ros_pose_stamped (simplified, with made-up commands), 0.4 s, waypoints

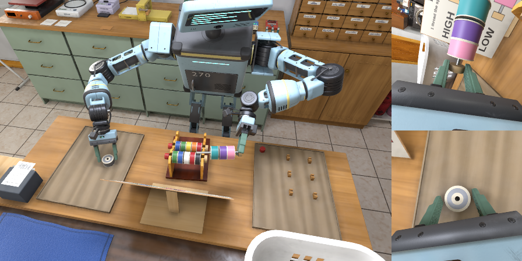R 576 -403 41, 48 16 -86, 33 -94 1, 62. L 581 164 205, 92 -9 -39, -40 -10 -91, 30. Base. Camera 1198 96 955, -68 -11 -73, -16 99 0
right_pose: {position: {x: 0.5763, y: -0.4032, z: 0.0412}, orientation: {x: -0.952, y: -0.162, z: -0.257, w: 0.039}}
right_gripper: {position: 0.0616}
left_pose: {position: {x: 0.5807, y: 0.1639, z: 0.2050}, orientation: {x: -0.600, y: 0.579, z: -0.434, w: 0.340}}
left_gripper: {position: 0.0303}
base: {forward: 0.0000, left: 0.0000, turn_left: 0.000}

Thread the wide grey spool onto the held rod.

right_pose: {position: {x: 0.5763, y: -0.4031, z: 0.0292}, orientation: {x: -0.952, y: -0.161, z: -0.258, w: 0.038}}
left_pose: {position: {x: 0.5804, y: 0.1638, z: 0.2059}, orientation: {x: -0.600, y: 0.578, z: -0.435, w: 0.340}}
left_gripper: {position: 0.0001}
base: {forward: 0.0000, left: -0.0001, turn_left: 0.000}
